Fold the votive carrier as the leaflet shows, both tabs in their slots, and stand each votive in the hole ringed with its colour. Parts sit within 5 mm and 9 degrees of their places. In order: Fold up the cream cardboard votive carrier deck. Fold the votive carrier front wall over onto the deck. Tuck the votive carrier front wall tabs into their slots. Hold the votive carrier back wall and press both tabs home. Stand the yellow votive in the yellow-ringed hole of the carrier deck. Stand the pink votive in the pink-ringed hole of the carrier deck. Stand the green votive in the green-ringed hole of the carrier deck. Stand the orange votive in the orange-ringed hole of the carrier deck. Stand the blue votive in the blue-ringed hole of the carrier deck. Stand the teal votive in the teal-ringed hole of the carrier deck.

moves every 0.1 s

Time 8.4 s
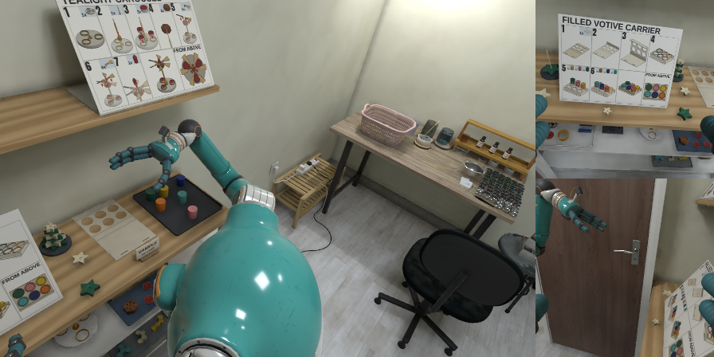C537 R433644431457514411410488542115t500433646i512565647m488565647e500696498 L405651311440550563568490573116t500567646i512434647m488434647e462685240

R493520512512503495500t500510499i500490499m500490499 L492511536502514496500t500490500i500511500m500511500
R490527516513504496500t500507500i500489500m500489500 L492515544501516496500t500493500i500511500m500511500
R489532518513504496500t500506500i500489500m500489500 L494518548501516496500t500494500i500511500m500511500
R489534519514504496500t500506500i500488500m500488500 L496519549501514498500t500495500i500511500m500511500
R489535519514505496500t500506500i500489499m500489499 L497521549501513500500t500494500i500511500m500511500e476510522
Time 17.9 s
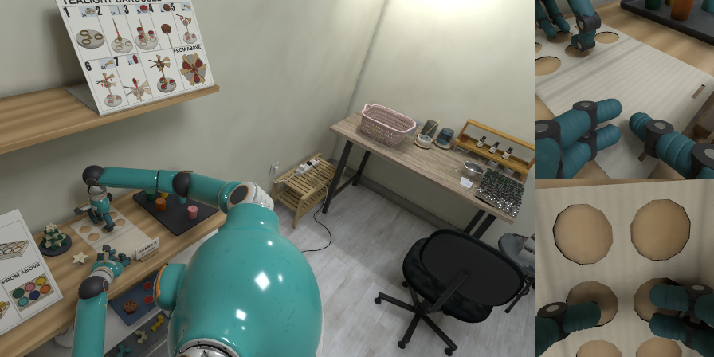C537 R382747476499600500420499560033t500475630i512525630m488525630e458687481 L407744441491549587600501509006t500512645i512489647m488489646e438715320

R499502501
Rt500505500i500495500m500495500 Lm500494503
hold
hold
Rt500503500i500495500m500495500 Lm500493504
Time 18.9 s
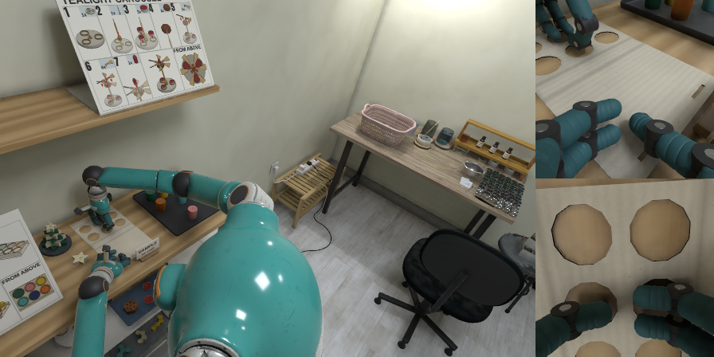C537 R382747476499600500420499560013t500483630i512513630m488513630e457687481 L407744441491549587600501509006t500512645i512489647m488490647e438715320

Rt500504499i500495500m500495500
Rt500504499i500495500m500495500 Lm500492503
Rt500504500i500495500m500495500
Rt500504500i500495500m500495500
Rt500504500i500496500m500496500
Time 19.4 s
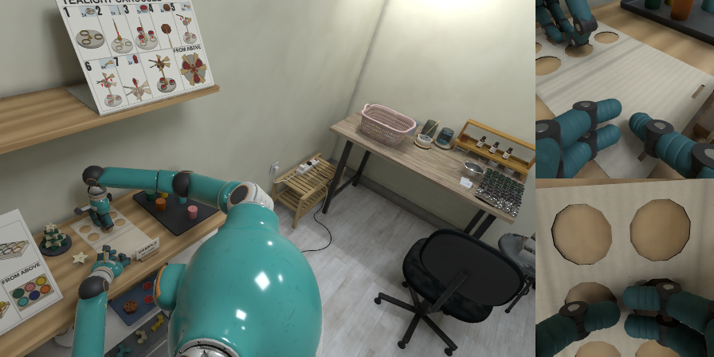C537 R382747476499600500420499560000t500489630i512506631m488506631e457687481 L407744441491549587600501509006t500512645i512489647m488489646e438715320

R499502500t500504500
Rt500504500
R500502501t500504500
R500502501t500501499i500498499m500498499
Rt500502498i500496499m500496499 Lm500492503
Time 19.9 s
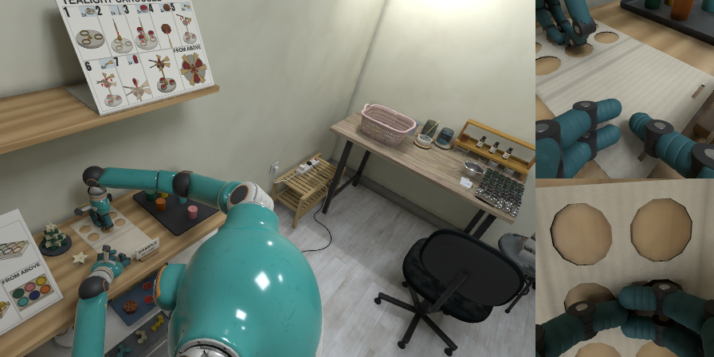C537 R382748476499600500420499560000t500493629i512504630m488504630e458687481 L407744441492549587600501509006t500512645i512489647m488489646e438715320

Rt500504497i500495498m500495498
hold
Rt500501498i500500499m500500499
Rt500493500i500509500m500509500 Lm500492504
Rt500485502i500519501m500519501
Rt500483502i500517501m500517501
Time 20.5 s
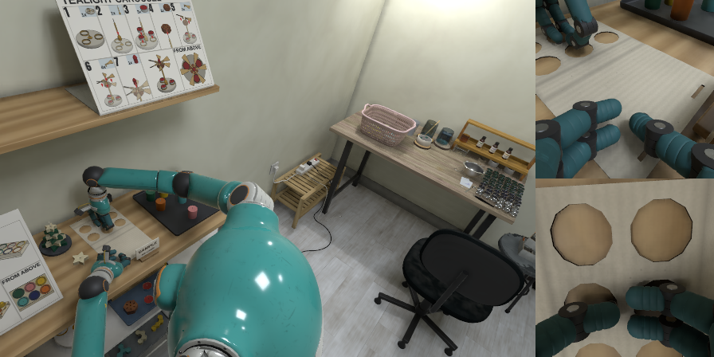C537 R382748476499600500420499560011t500485629i512513630m488513630e458687481 L407744441492549587600501509006t500512645i512489647m488489647e438715320

Rt500486501i500516501m500516501 Lm500491504
hold
Ri500505500m500505500
Rt500499500
hold
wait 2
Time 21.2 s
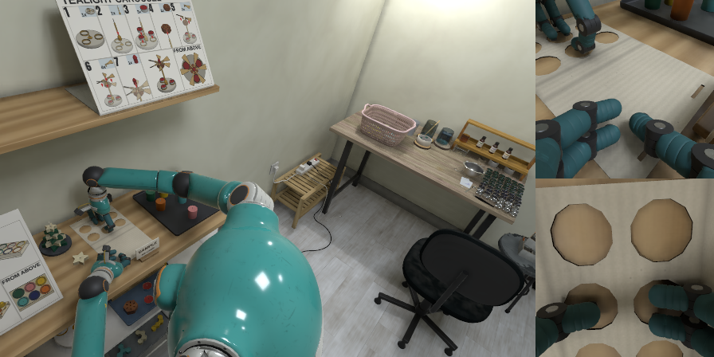C537 R382748476499600500420499560033t500474630i512524631m488524631e458687481 L407744441492549587600501509006t500512645i512489647m488489647e438715320

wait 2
R499502501
R499503501
R499503500
R500503500
R500503501
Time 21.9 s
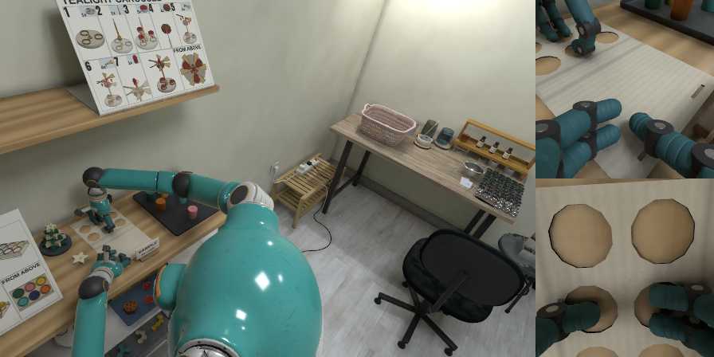C537 R382749476499600500420499560033t500474630i512524630m488524630e457688481 L407744441492549587600501509006t500512645i512489647m488489647e438715320

L500511500
R499503501
hold
hold
Rt500506500i500495500m500495500 Lm500490503
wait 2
Ri500496500m500496500
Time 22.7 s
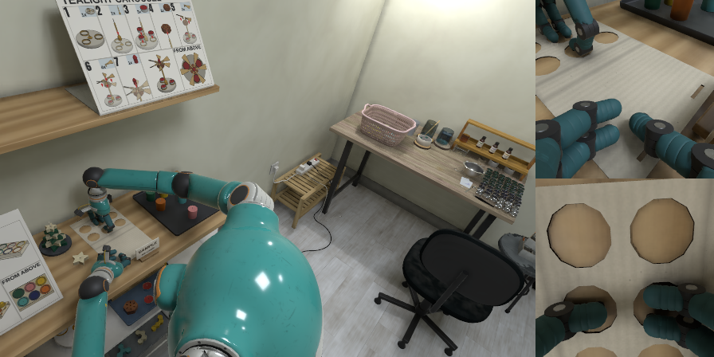C537 R382749476499600500420499560024t500479629i512521630m488520630e457688481 L407744441492549587600501509006t500512645i512489647m488489646e438715320

Rt500502500i500501500m500496500 Lm500491504
Rm500496500
R500502500t500503500m500496500
Rt500503500m500495500
Rt500503500
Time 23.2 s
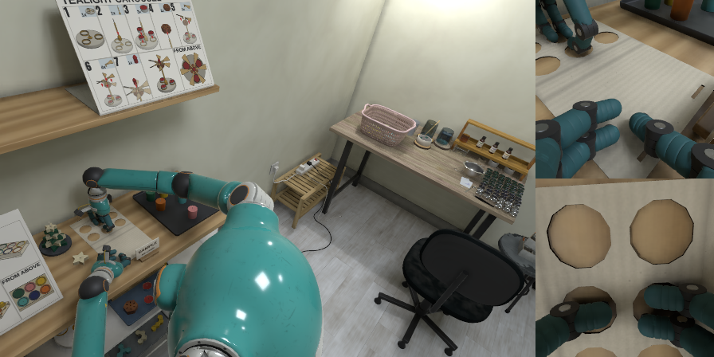C537 R382749476499600500420499560019t500483629i512521630m488516631e457688481 L407744441492549587600501509006t500512645i512489647m488489646e438715320

R500503501t500503500m500500501
Rt500503500m500501500
hold
Rt500503500 Lm500491505
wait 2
Rt500498500m500499500
Rt500500499i500498499m500498499
Rt500502498i500496499m500496499
Rm500496499
Lm500490504
hold
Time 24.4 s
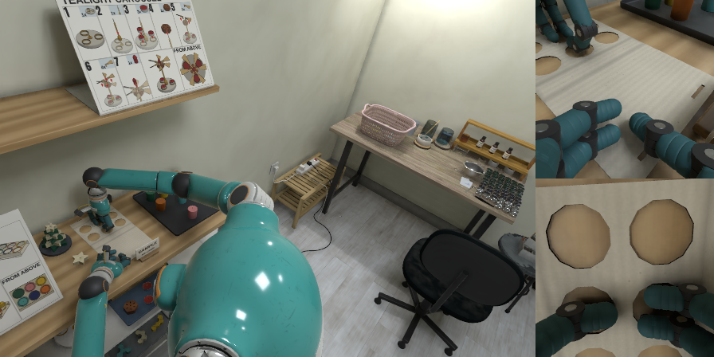C537 R382749476499600500420499560015t500486629i512521630m488516630e457688481 L407744441491549587600501509006t500512645i512489647m488489647e438715320

Rt500503498
Lm500490503
R500498501502500503500
R501494500507500508500
R502489499511500512500 Lm500490504
R503488498512500514500
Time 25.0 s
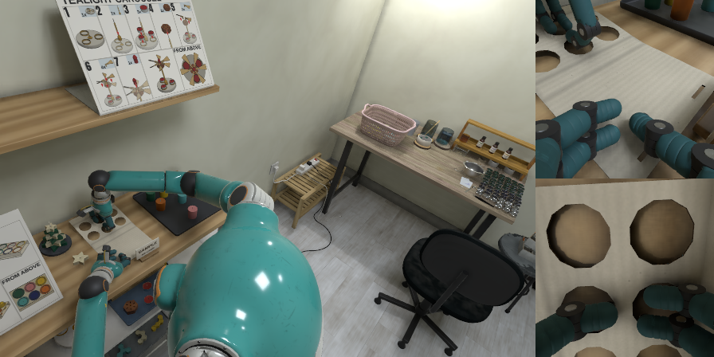C537 R382745476485598512421480559015t500486629i512521630m488516630e463689485 L407744441492549587600501509006t500512645i512489647m488489646e438715320

R504488497512500514500i500496499m500496498
R504489497511500514500 Lm500490504
R505490496511500514500
R506490495512499514500
R506490494512499514500t500503499
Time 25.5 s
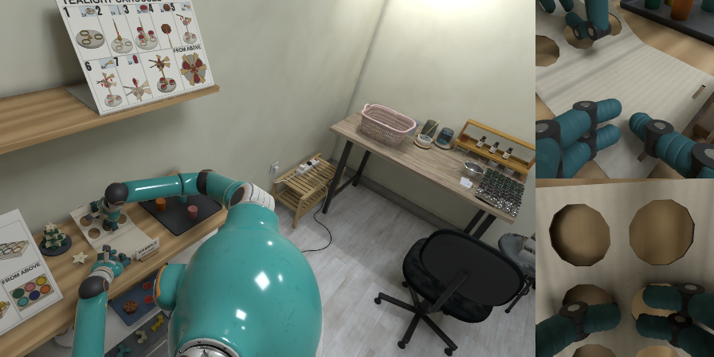C537 R385738475457585532432447550012t500489627i512520630m488515630e475691492 L407744441492549587600501509006t500512645i512489647m488489646e438715320

R507492494511500513500
R507493493511500513500 Lm500489504
R505497495508500508500i500496499m500496498
Rt500501500
hold
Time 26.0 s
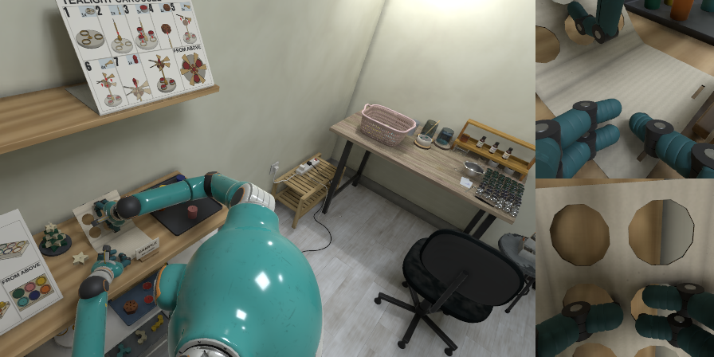C537 R387734473445572542443430543010t500490627i512520630m488515630e480694493 L407744441492549587600501509006t500512645i512489647m488489646e438715320

R499501501500500500500m500496498
Ri500496499
Rt500501500i500496499m500496498
hold
Ri500496499
Rt500501500m500496499 Lm500490505
hold
Ri500496499
R503500497505500504500t500501500m500496498
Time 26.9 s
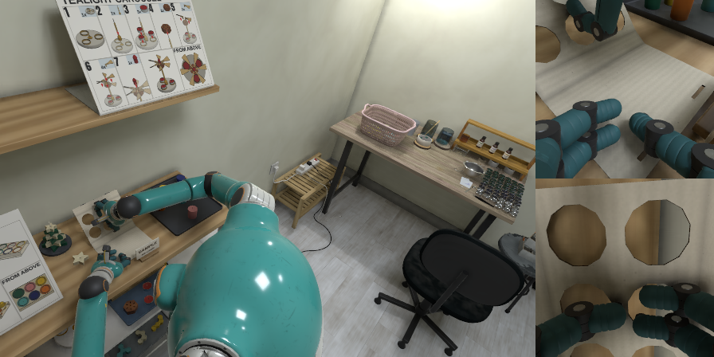C537 R387733473444571542443430543006t500492627i512518630m488513631e480693493 L407744441492549587600501509006t500512645i512489647m488489647e438715320

R509496491513499514500 Lm500489504
R513495487517498519500t500501500i500496499m500496498
R513496487515499517500i500495498
R508499491510499511500t500501500m500495498
R503502496505499505500
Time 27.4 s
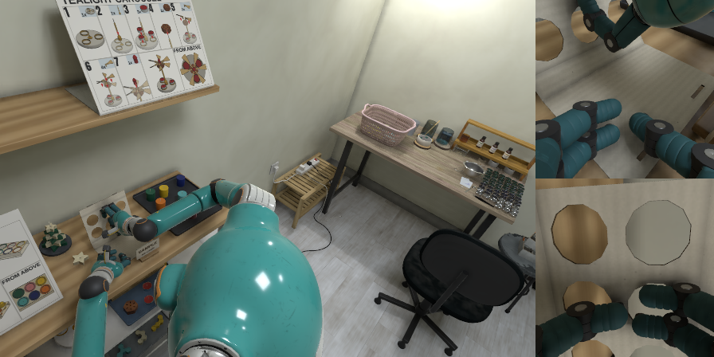C537 R392728469427542554467409525005t500493627i512518631m488512631e487700492 L407744441491549587600501509006t500512645i512489647m488489647e438715320

R500503498
R499504499500500499500t500501500
Ri500495498
hold
Rm500495498
R499501501500500500500i500494497m500495497
Lm500489503
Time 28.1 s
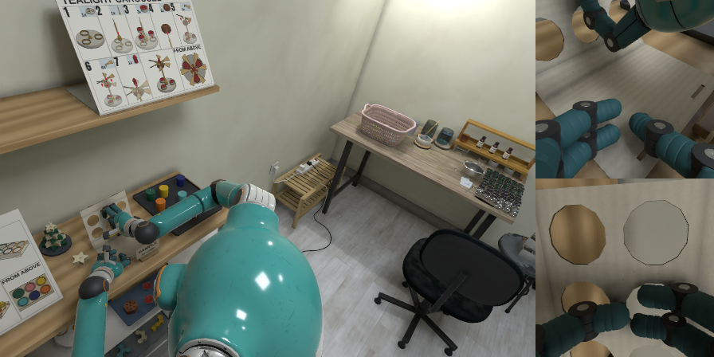C537 R392728469426539555469408524002t500494627i512516631m488511631e487700492 L407744441491549587600501509006t500512645i512489647m488489647e438715320

Rt500501500
Rm500496498
R499501501500500500500i500496498
Rm500496498
Rt500501499i500497499m500497499
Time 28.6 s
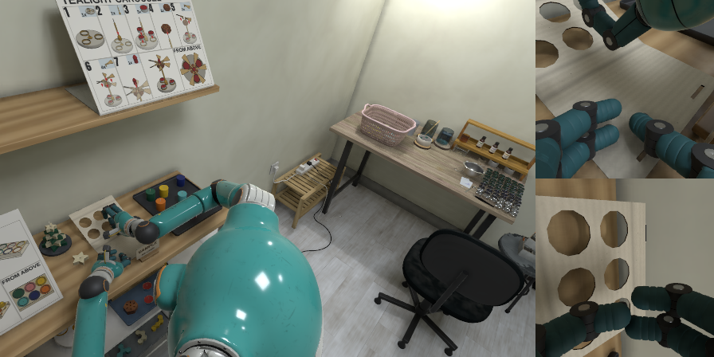C537 R392728469426539555469408524000t500495627i512512629m488507629e487700492 L407744441492548587600501509006t500512645i512489647m488488646e438716320

R499501501i500498500 Lm500490504
Rt500502500
Rt500500501m500500501
Rt500493502i500505501m500506501
Rt500485503i500510502m500512502
Rt500481502i500512502m500516501
Ri500509501
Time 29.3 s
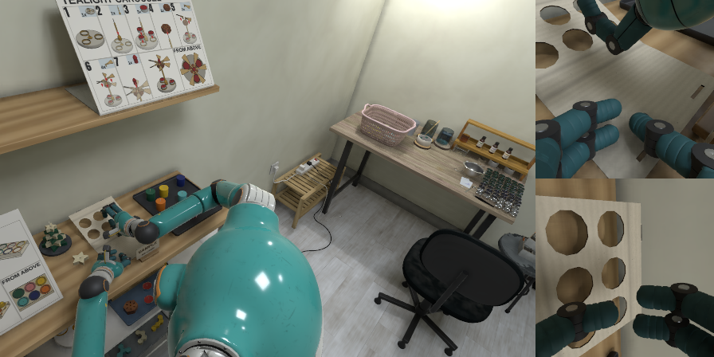C537 R392728469426539555469408524016t500484630i512518630m488516631e487700492 L407744441492549587600501509006t500512645i512489647m488488646e438715321

Lm500491505
hold
hold
hold
Lm500490504
R501501499500500499500
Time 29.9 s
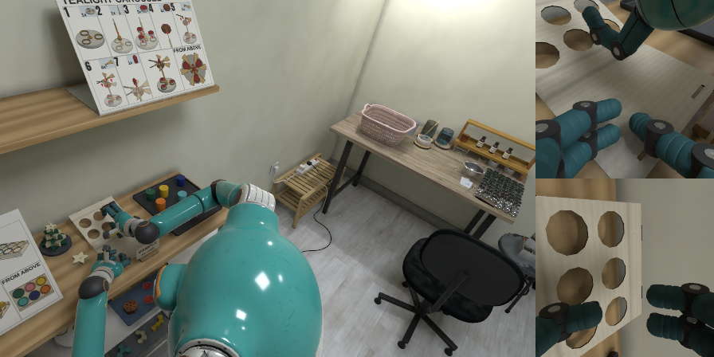C537 R392728469426539555469408524030t500476630i512523631m488523631e487700492 L407744441492549587600501509006t500512645i512489647m488489647e438715320

R505501495499500497500
R505499495497500494500
R502497501493500490500
R499495507490501488500
R497495509488501487500 Lm500489503
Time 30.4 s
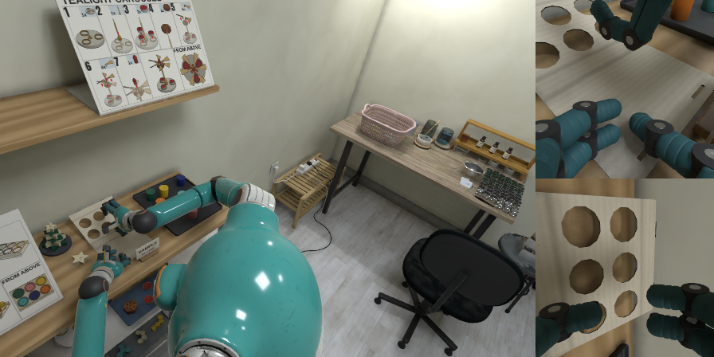C537 R394726469434556550455417533030t500476630i512523631m488523631e486698493 L407744441491549587600501509006t500512645i512489647m488489647e438715320

R495495510488501486500
R495495510489500486500
R495495510489500487500e490483506
R496496509489501487500
R495496509488501486500 Lm500490504
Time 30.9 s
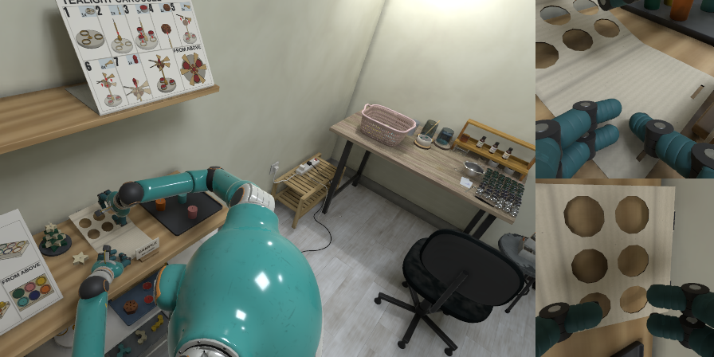C537 R392724473453580536436440548030t500476630i512523631m488523631e481689496 L407744441492548587600501509006t500512645i512489647m488488646e438716320

R495495510488500486500
R495495510489500487500
R495496510489501487500 Lm500491504
R495497508490500488500
R497498507492500490500
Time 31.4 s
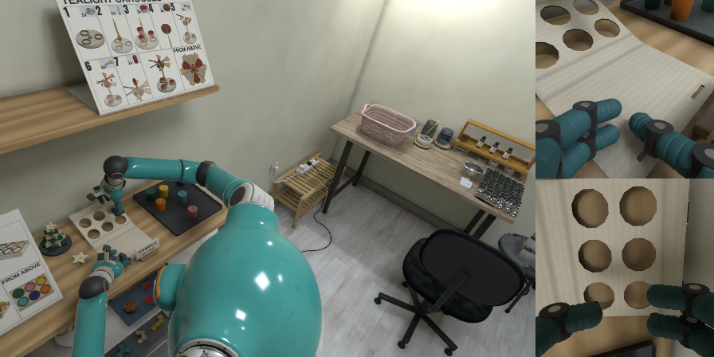C537 R390722478475595520424468557030t500476630i512523631m488523631e473684495 L407744441492548587600501509006t500512645i512489647m488489646e438716320

R498499505495500494500
R498500502498500497500
R499501501
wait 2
Rt500499502i500501502m500502502
Rt500489510i500511510m500511510
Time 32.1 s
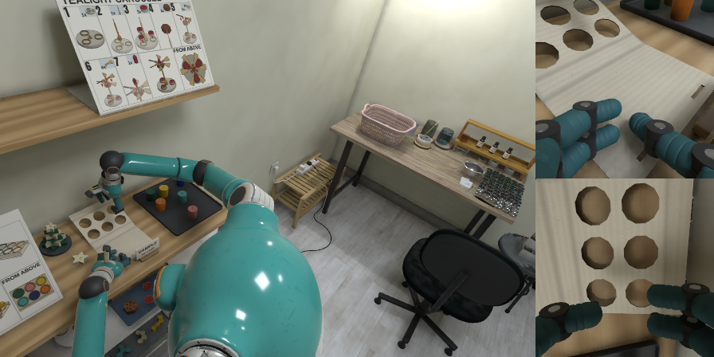C537 R390722478479596517423473557032t500475631i512524632m488524632e471683494 L407744441492548587600501509006t500512645i512489647m488489646e438716320

Rt500472517i500529517m500529517
Rt500461515i500543514m500543514
Rt500464507i500539506m500539506
hold
Rt500486497i500510498m500510498
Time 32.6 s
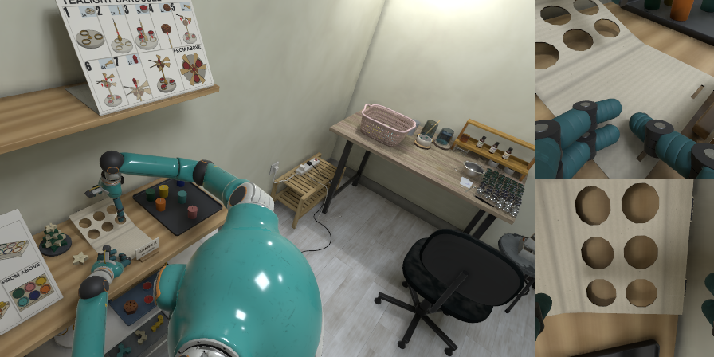C537 R390722478479596517423473557125t500430647i512572647m488572647e471683494 L407744441492548587600501509006t500512645i512489647m488489646e438716320

Rt500493498
hold
Rm500501500
R498500502499500499500t500504501i500499501m500499501
R494499505497500498500t500508502i500496502m500496502
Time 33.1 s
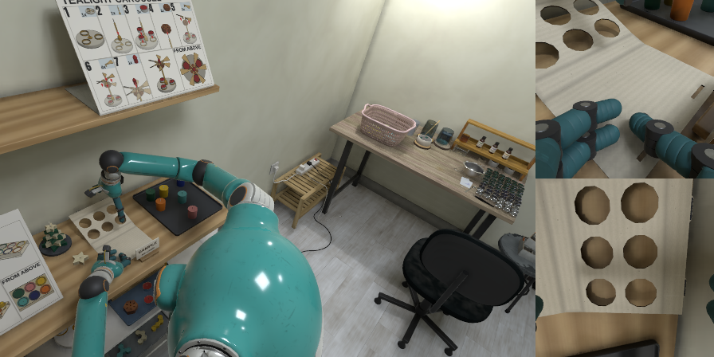C537 R390721479480597516422474558126t500427646i512574647m488574647e471683494 L407744441492548587600501509006t500512645i512489647m488489646e438716320

R491499507496501496500t500504500i500496500m500496500 Lm500491504
R491500508496501495500t500506502i500494502m500494502
R492501508497500496500t500499499i500501499m500500499
R492503507497500496500t500502499i500498499m500497499
R492505507497500496500m500498499
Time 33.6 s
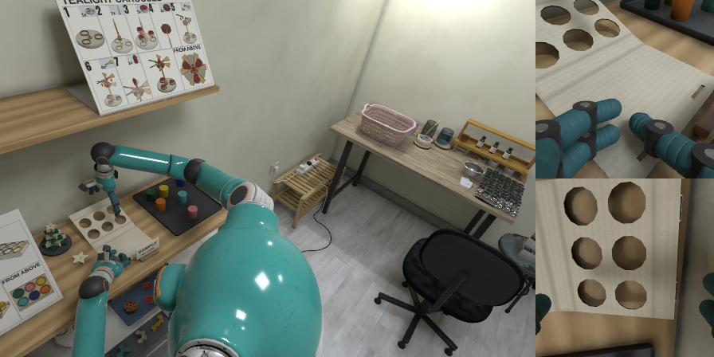C537 R385722482488599510421485560119t500432646i512568647m488568647e465680491 L407744441491548587600501509006t500512645i512489647m488489647e438716320

R493506507497500496500t500503499m500497499
R494507506497500497500t500503500i500497500m500496500
R494508506497500497500t500503500i500496500m500496500
R494509506497500497500t500503500i500495500m500496500
R494510505497500497500m500496500
